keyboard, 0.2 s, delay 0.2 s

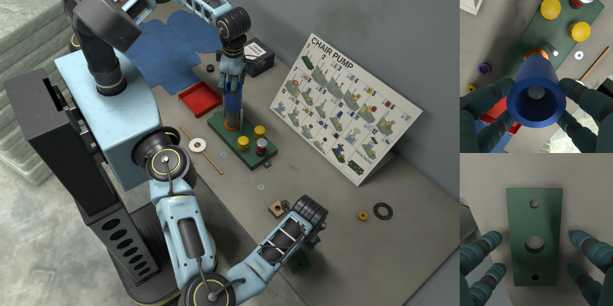R 179 962 328, 0 100 0, 91 0 42, 64, tips 19 -40 131, 19 40 131, -19 40 131, -19 -40 131. L 11 781 763, 0 100 0, -33 0 -95, 40, tips 19 28 130, 19 -28 131, -19 -28 131, -19 27 130. Base. Camera 999, 0 83 55, 100 0 0

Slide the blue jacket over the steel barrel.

L> f2 w1 x15
